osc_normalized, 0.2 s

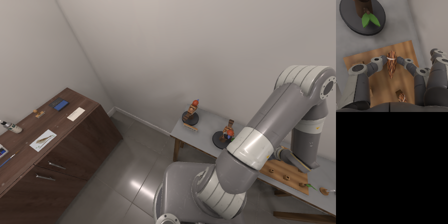R 354 -355 914, 54 18 -82, 67 -68 30, 23, tips 0 -25 175, 30 106 171, 0 21 178, -30 106 171. Base. Camera 12 161 1719, 57 4 -82, 7 -100 0

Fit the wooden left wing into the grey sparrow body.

[-0.001, 0.004, 0.025, 0.000, 0.000, 0.000, 0.89, 0.000, 0.000, 0.000, 0.000, -0.026, 0.009, 0.000, 0.000, 0.000, 0.000, -0.022, 0.012, 0.000, 0.000, 0.000]
